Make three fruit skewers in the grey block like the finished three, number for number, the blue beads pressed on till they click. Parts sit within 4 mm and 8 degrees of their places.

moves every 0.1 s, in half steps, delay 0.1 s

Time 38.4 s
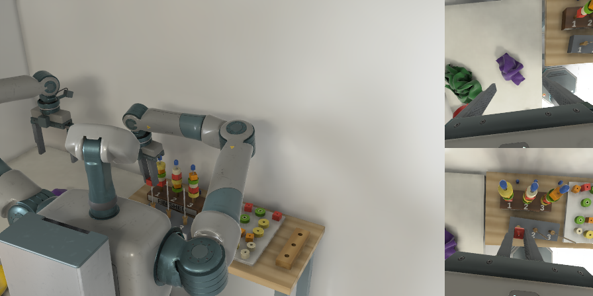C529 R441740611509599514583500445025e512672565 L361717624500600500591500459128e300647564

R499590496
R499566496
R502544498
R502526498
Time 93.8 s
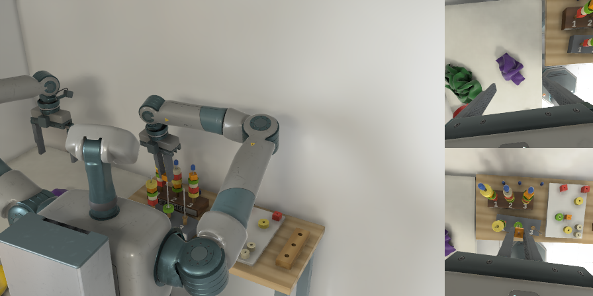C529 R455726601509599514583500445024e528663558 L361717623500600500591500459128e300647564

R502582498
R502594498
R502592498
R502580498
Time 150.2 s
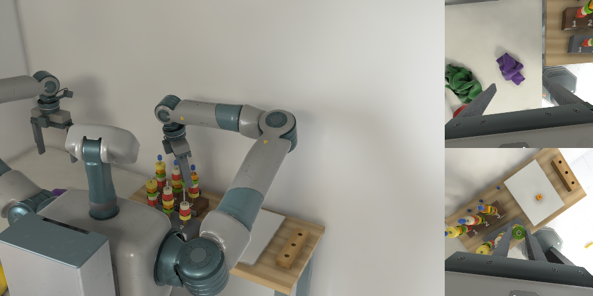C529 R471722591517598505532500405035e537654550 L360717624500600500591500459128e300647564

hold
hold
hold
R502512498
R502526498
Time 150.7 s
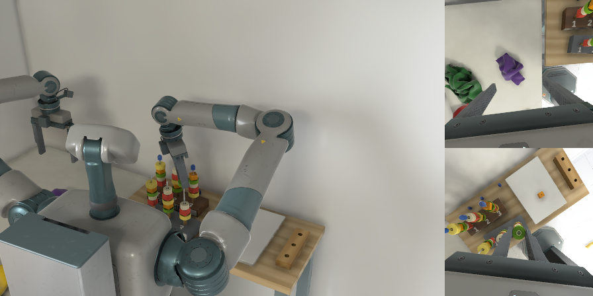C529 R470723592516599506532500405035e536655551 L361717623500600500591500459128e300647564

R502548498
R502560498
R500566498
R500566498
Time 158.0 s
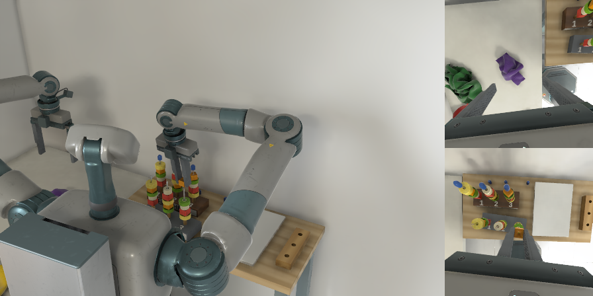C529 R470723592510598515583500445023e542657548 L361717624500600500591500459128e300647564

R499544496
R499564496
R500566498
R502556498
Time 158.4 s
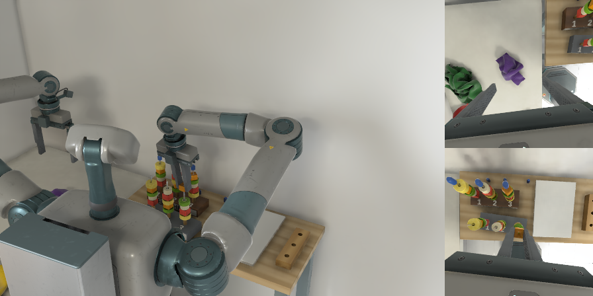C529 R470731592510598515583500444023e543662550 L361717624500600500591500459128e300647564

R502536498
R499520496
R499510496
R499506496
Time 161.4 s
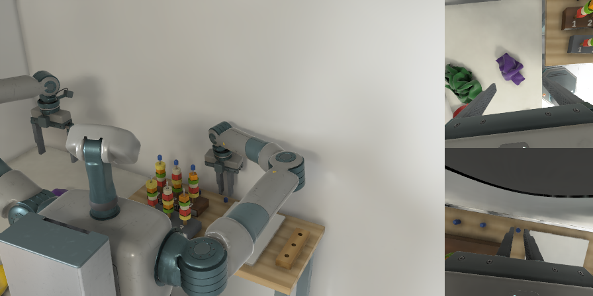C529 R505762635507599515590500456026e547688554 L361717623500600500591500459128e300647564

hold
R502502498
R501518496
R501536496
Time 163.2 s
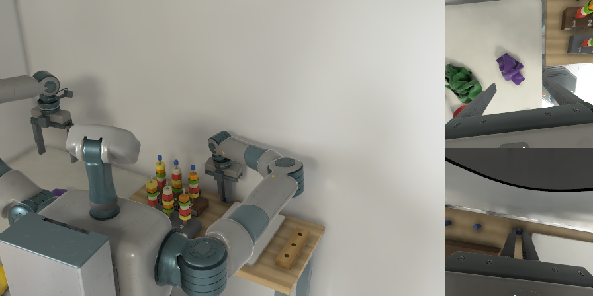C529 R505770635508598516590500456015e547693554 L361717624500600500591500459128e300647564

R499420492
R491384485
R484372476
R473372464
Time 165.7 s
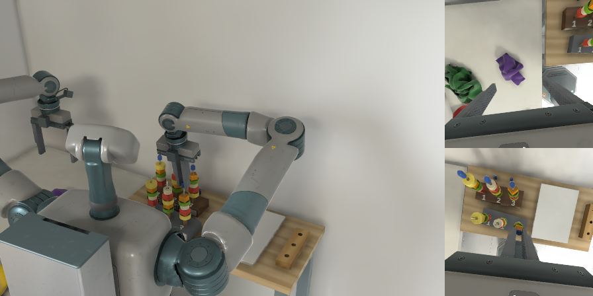C529 R470726592508599515590500456015e544659549 L361717624500600500591500459128e300647564

R502516498
R502516498
R502516498
R502516498
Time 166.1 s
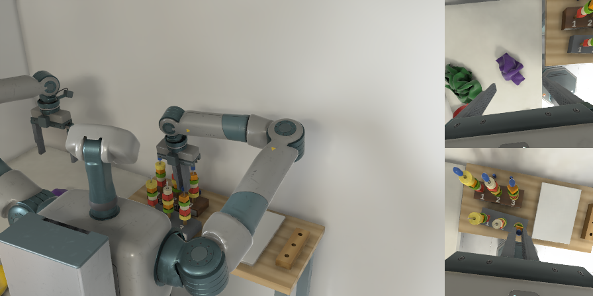C529 R470728592508598516590500456015e544661549 L361717623500600500591500459128e300647564

R501520496
R502524498
R502524498
R502528498
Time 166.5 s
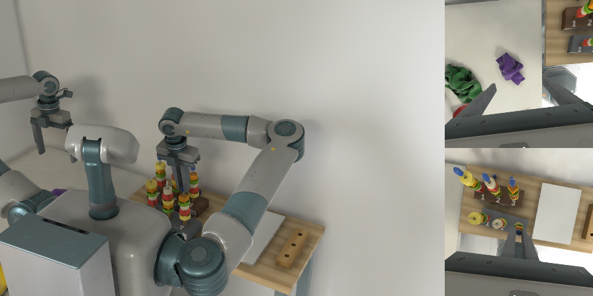C529 R470729592508598517590501456016e544661549 L360717623500600500591500459128e300647564

R504528497
hold
R504522497498498500500
hold
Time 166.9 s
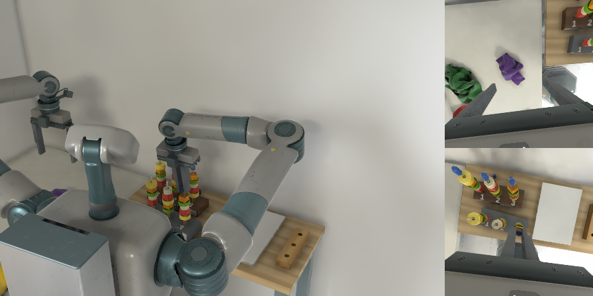C529 R470730592508598517590500456015e544662549 L361717623500600500591500459128e300647564

hold
hold
R501510496
R501502496
hold
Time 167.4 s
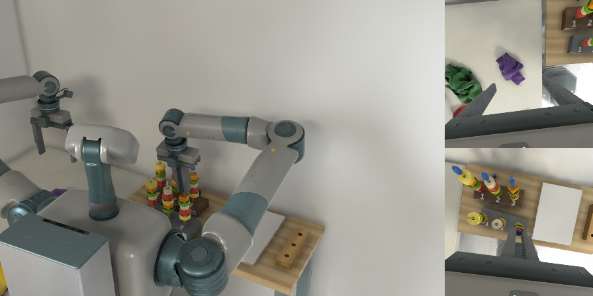C529 R470730592508598516590500456015e544662549 L361717623500600500591500459128e300647564

R502500498498500500511
R501500496
R501500496500500500500
hold
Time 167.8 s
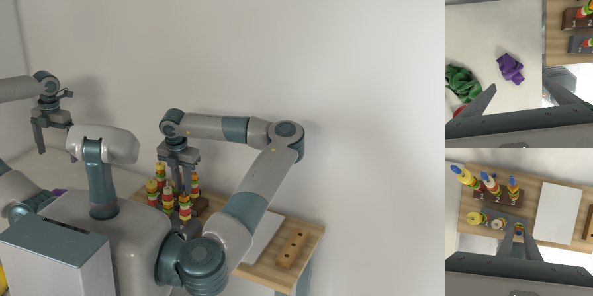C529 R470730592508599515590500456026e544662549 L361717624500600500591500459128e300647564

R502492498
R502462502
R504428509500502500500
R506406533500504500500e480452491
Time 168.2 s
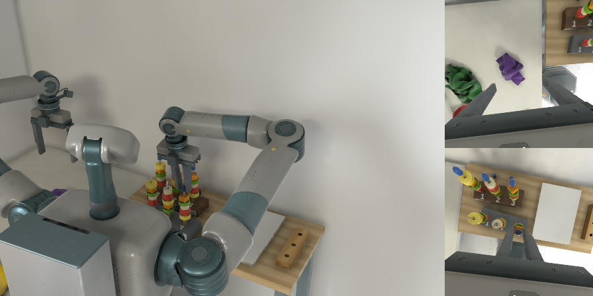C529 R470725592508598516590500456026e544659549 L361717624500600500591500459128e300647564

R510408559500504500500
R516438589500506500500
R521472610
R524502622502506500500
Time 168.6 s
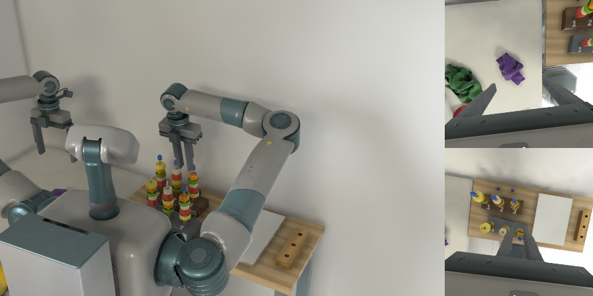C529 R472713606508599515588500453026e538655550 L360717623500600500591500459128e300647564

R524518626502506500500
R524530624
R523540618502504500500
R522558612504504499500
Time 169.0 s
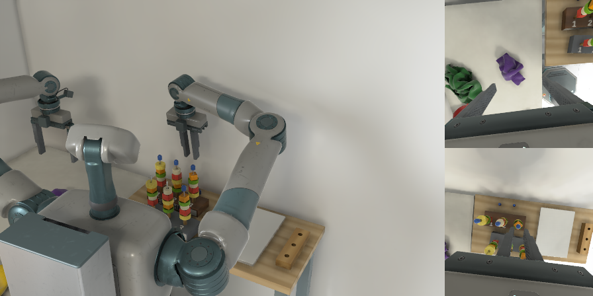C529 R476717627508599514587500451026e529661557 L361717624500600500591500459128e300647564

R520572602504506499500
R520592588504506499500
R515606571504506499500
R511618549
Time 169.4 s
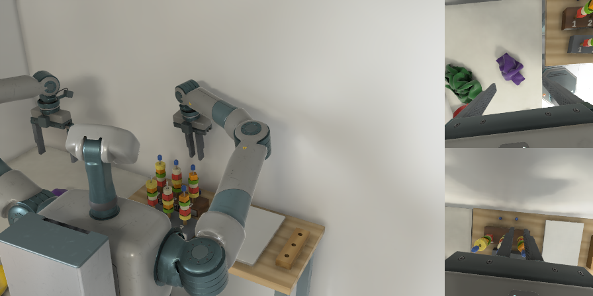C529 R479731644508599514585500448026e521671563 L361717624500600500591500459128e300647564

R508624531504504497500
R505624515502504500500
R501618506502506500500
R500594500
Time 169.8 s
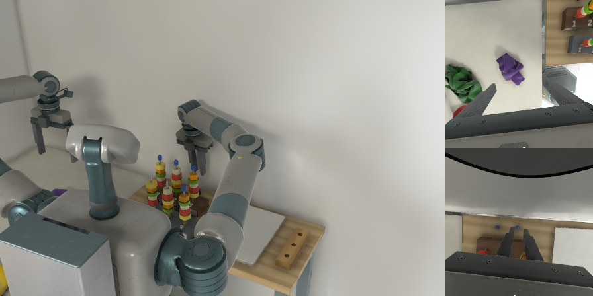C529 R480752648509599514584500445026e519683566 L361717624500600500591500459128e300647564

R499568496
R501536496
hold
hold
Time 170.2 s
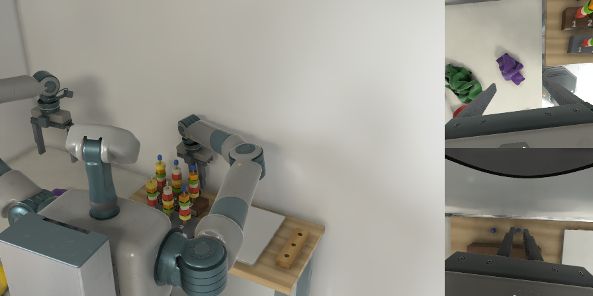C529 R480762648510598515583500445026e520689566 L361717624500600500591500459128e300647564

hold
R500518498
R500536498
R499544496
R502536498
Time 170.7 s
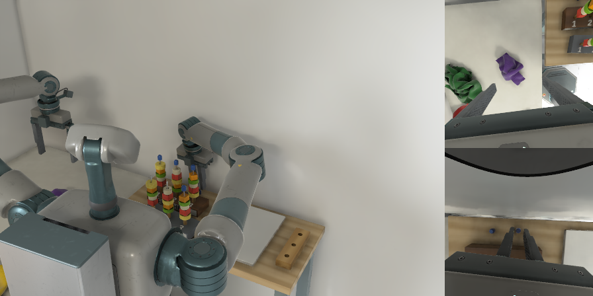C529 R480766648510598515583500445026e519692566 L361717623500600500591500459128e300647564

R502524498
R501514496
R499506496
R502502498
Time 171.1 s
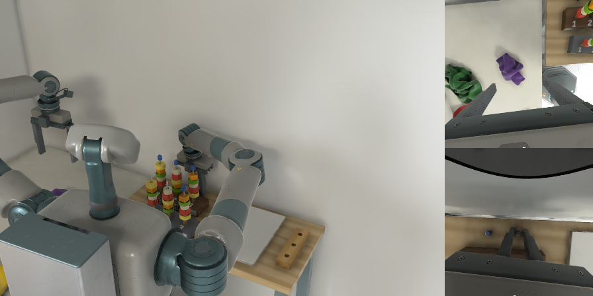C529 R480770648510598515583500445026e519694566 L361717624500600500591500459128e300647564

R502500498
R502498498500500500474
hold
hold
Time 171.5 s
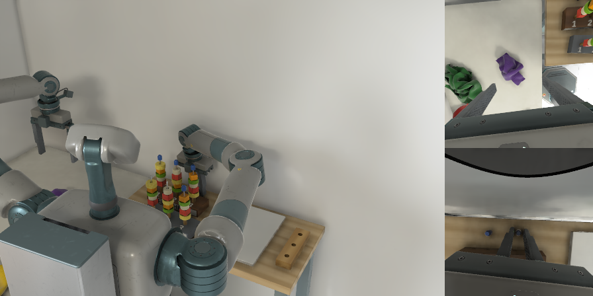C529 R480770648510598515583500445015e519694566 L361717624500600500591500459128e300647564

hold
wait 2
R499460496
R499420494
R496380489
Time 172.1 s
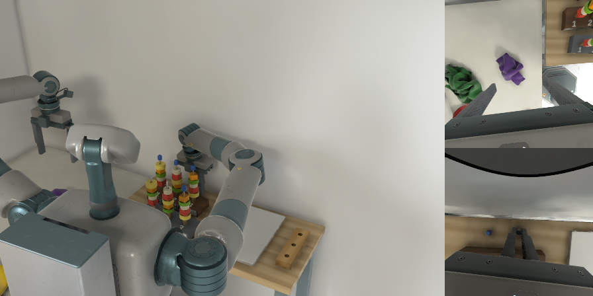C529 R480765648510598515583500445015e520691566 L361717624500600500591500459128e300647564

R493368481
R487366470
R481368459
R471378440e509420482
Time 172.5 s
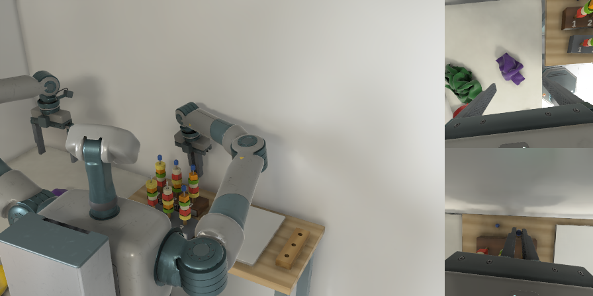C529 R477740643510598515583500445015e521677564 L361717624500600500591500459128e300647564

R464388425
R455408408
R449426395
R443448386
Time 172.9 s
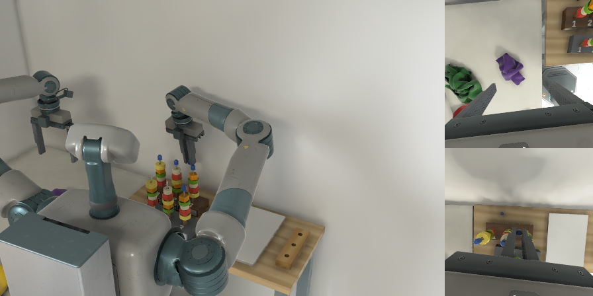C529 R471726630510598516583500445015e525665560 L361717623500600500591500459128e300647564

R440466379
R440484379
R443496384
R453504405
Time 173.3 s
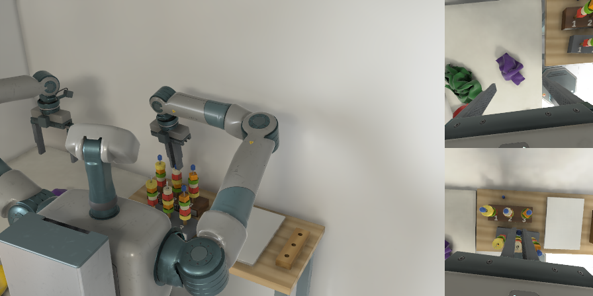C529 R459722608510598516583500445015e527659557 L361717623500600500591500459128e300647564

R465506429
R481506459
hold
hold
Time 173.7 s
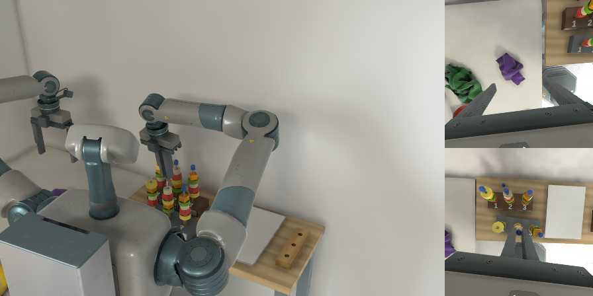C529 R456722602510598515583500445015e527658556 L361717624500600500591500459128e300647564

R499500496
hold
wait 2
R500506498
R499514496
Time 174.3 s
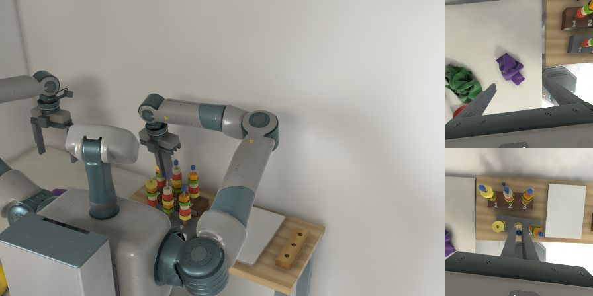C529 R456723601510598515583500445015e527658557 L361717624500600500591500459128e300647564

R499520496
R501520496
R502518498e498506502
R502516498
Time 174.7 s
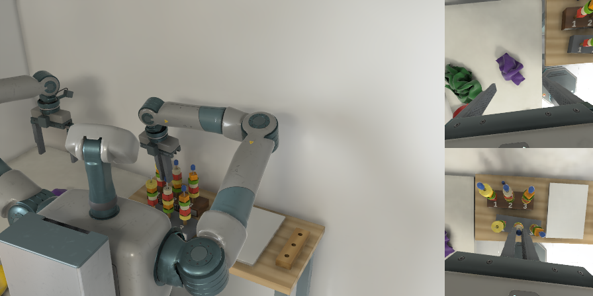C529 R455727601510598515583500445015e527660557 L361717624500600500591500459128e300647564

R500514498
R499516496
R502516498
R502518498
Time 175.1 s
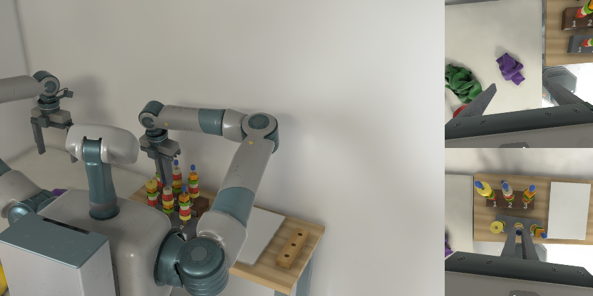C529 R455728601510598515583500444015e527660557 L361717623500600500591500459128e300647564

R504522497
R504526497
R504528497
R504528497
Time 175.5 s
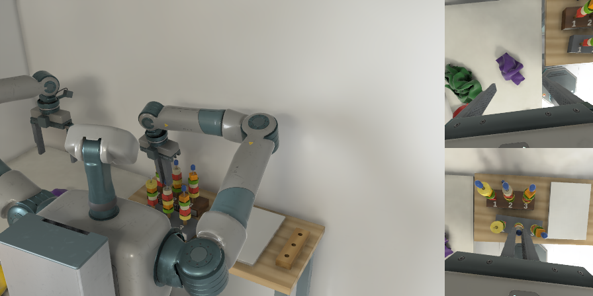C529 R455729601510598516583501444016e527661557 L361717623500600500591500459128e300647564

hold
hold
hold
R502510498
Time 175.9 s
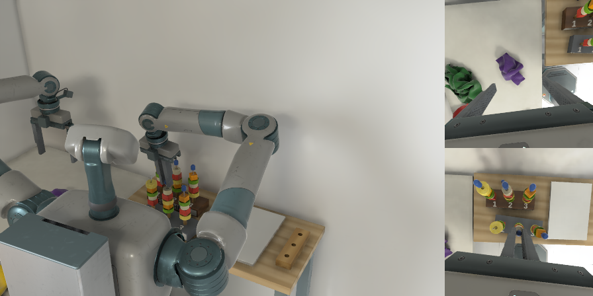C529 R455730601510598516583501444015e527661558 L361717623500600500591500459128e300647564

R502502498
R502500498
R501500496498500500511
hold
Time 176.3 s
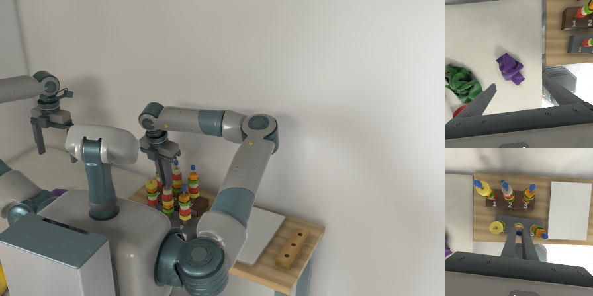C529 R455729602510598515583500444015e527661558 L361717624500600500591500459128e300647564

hold
hold
R502496498
R502482498496500503500
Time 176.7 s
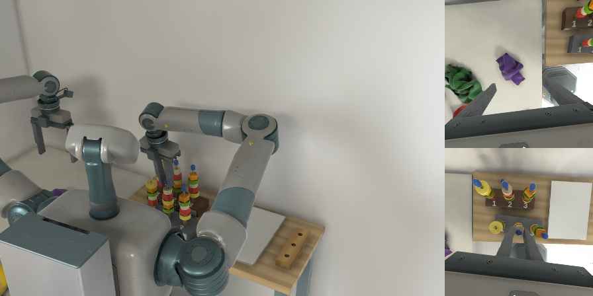C529 R455730601510599514583500444026e527661558 L361717624500600500591500459128e300647564

R502466498491500506500
R502458498484500511500
R501464496480500514500
R501478496482500513500
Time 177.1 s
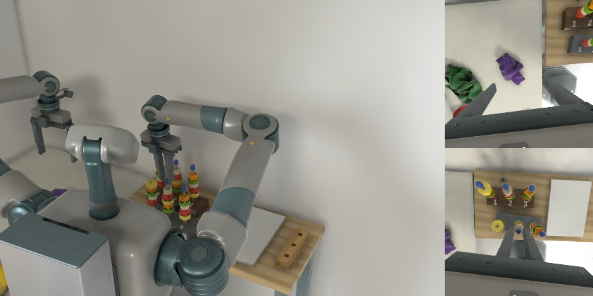C529 R455724601505600506583500445026e528661557 L361717623500600500591500459128e300647564

R502492498488500510500
R502498498493500505500
hold
hold
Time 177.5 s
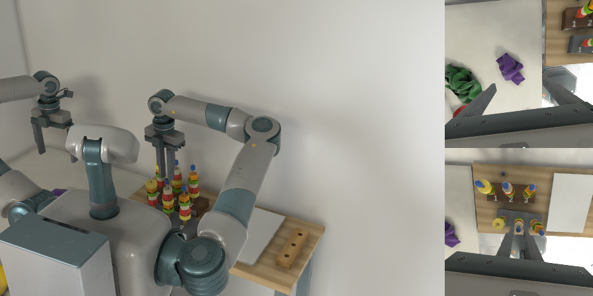C529 R455723601500600500583500445026e529663558 L361717624500600500591500459128e300647564

hold
R502500498500500500474
hold
hold
hold
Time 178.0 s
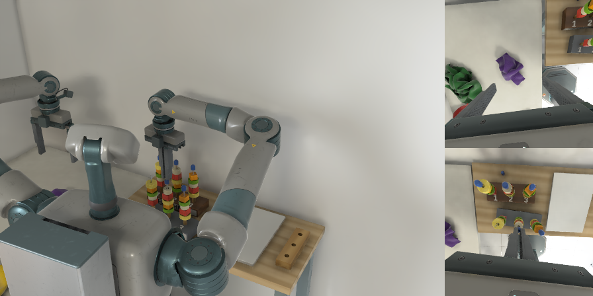C529 R455723601500600500583500445000e528663558 L361717624500600500591500459128e300647564

hold
R501504496
R501510496
R502514498
R502514498
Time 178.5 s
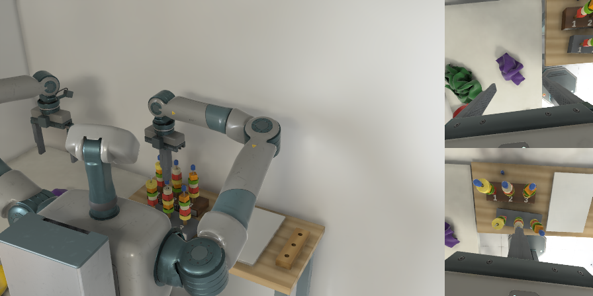C529 R455725601500600500583500445000e529664558 L361717624500600500591500459128e300647564

R502514498
R502518498
R502522498
R502526498
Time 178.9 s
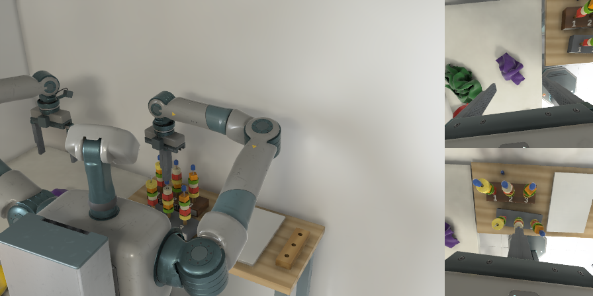C529 R455725601500600501583500445000e529664558 L361717623500600500591500459128e300647564

R502530498
R502532498
R502534498
hold
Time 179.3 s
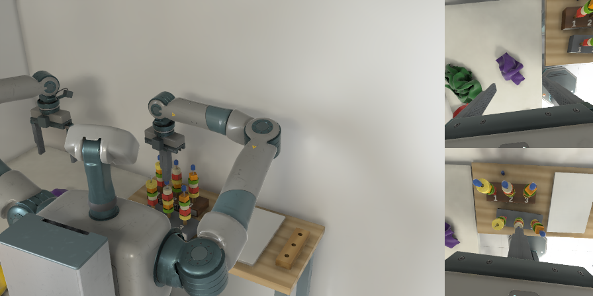C529 R455725601500600501583501445000e529664558 L361717623500600500591500459128e300647564

hold
R504522497
R503510495
R501498496
R502482498
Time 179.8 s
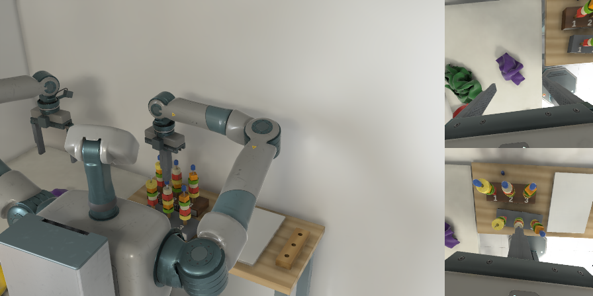C529 R455725601500600500583500445000e529664558 L361717623500600500591500459128e300647564

R501448504502498500500
R503418518
R507420552506496497500
R512448589506496497500
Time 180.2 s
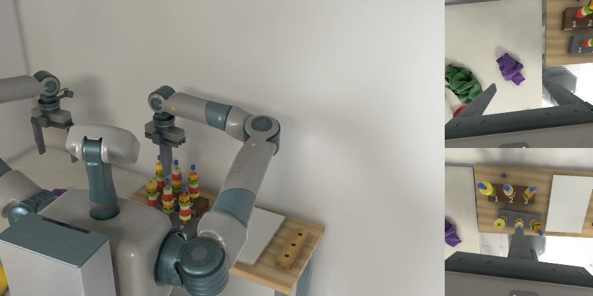C529 R456716603500600501584500445000e526659557 L361717623500600500591500459128e300647564

R513486620507494495500
R517512633507494495500
R518528635507494495500
R517534633509494496526
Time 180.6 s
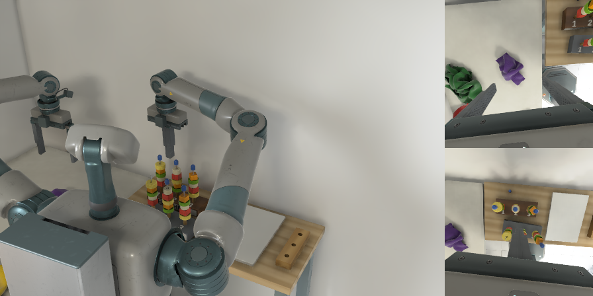C529 R458714624503600504585500448000e514661562 L361717624500600500591500459128e300647564

R516548625509494496500
R515566617511494496500
R514588601511494494500
R513606583511494494500
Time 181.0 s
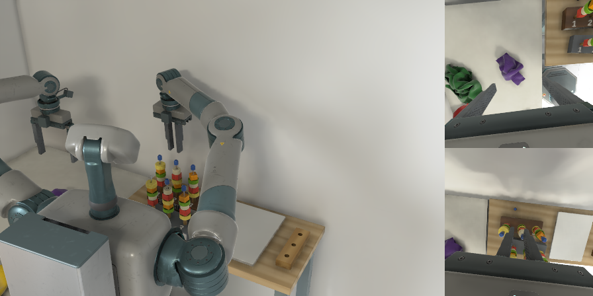C529 R460723645504600507587500451026e498670567 L361717623500600500591500459128e300647564

R508620559511494494500
R507628539509494496500
R504632522509494496500
R501626508508494497500
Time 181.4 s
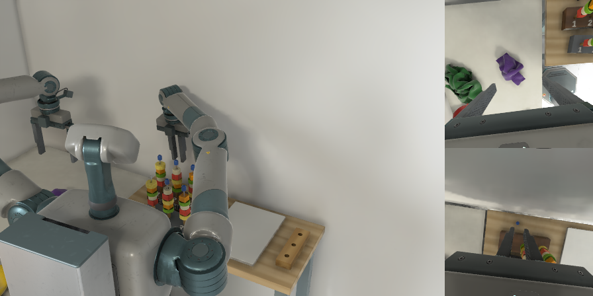C529 R462746656507599513589500454026e493683569 L361717624500600500591500459128e300647564

R500602500
R501572496504498499500
R501540496
hold
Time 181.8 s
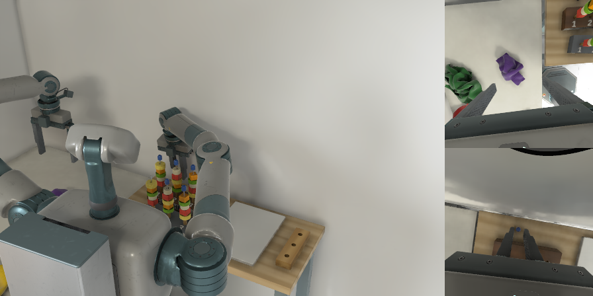C529 R462760657508599515590500456026e496691570 L361717624500600500591500459128e300647564

hold
hold
R501516496
R501536496
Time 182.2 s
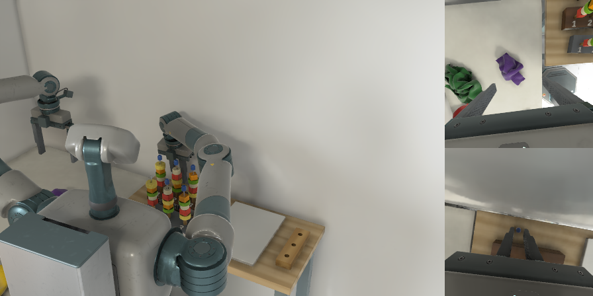C529 R462762657507598516590500456026e496691570 L361717623500600500591500459128e300647564

R501544496
R501538496
R499524496
R501514496
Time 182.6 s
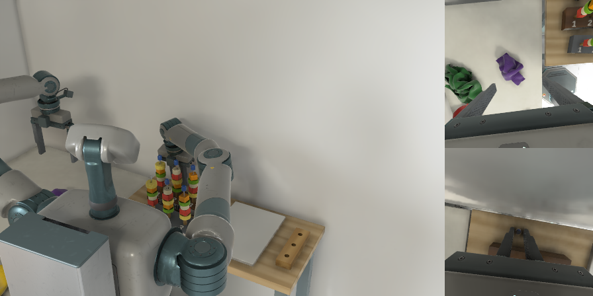C529 R462769656508599515590500456026e496695570 L361717624500600500591500459128e300647564

hold
R502502498
hold
R499498496500500500474
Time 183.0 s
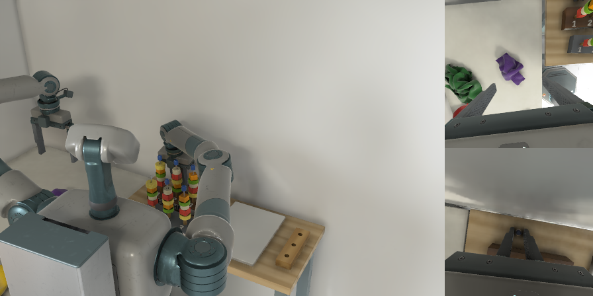C529 R462770657507599516590500456026e496696570 L361717624500600500591500459128e300647564

R501498496
hold
hold
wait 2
R501460496
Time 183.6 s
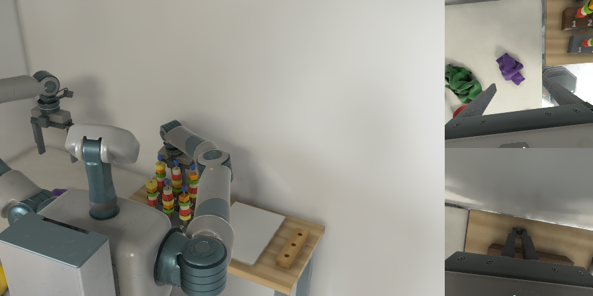C529 R462770657508599515590500456015e496696570 L361717624500600500591500459128e300647564

R499420494502502500500
R498382490502504500500
R495368483500506500500
R491366473500506500500
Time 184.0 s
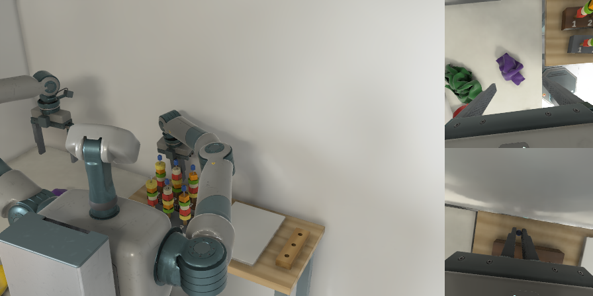C529 R461754656508598516589500454015e497686570 L361717623500600500591500459128e300647564

R485368462498506500500
R478378445500506500500
R471388430498508500500
R464406411500508500500e529430483
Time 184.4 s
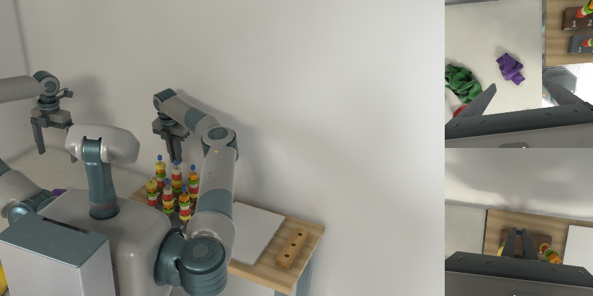C529 R458733648509598516587500451015e501673567 L361717624500600500591500459128e300647564

R458422398498508500500e531434478
R451446385498506500500
R448464377498506500500
R448484377498506500500
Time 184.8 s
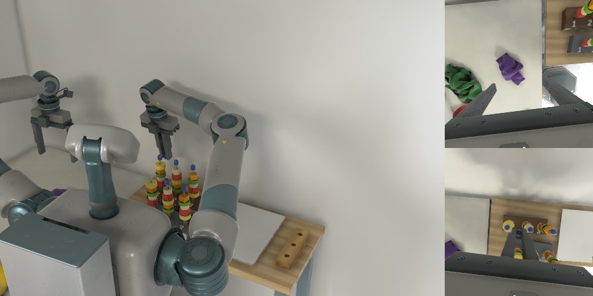C529 R449722627510598516585500447015e508662563 L361717623500600500591500459128e300647564

R449496383498506500500
R459504406
R469506430
R482506458
